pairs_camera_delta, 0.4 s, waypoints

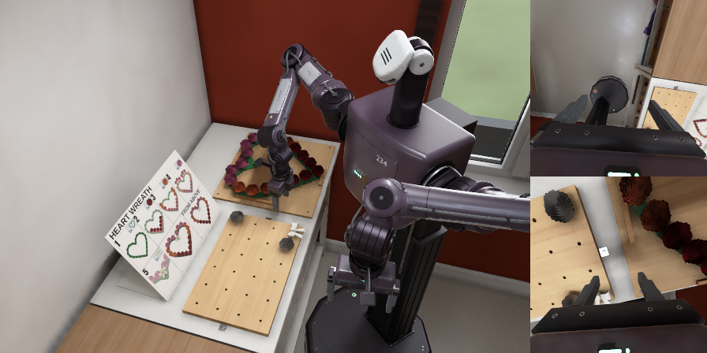R 57 86 1589, 4 73 68, 47 -61 64, 69. L 200 262 929, 4 74 68, -97 -14 21, 110. Base. Camera 1213, -4 -74 -67

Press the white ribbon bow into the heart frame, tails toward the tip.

R: position x=+37 y=+69 z=-57 rotation rx=-0.5 ry=-7.0 rz=-6.6 | L: position x=+0 y=+0 z=+0 | base forward=+0 left=+0 turn_left=+0.0
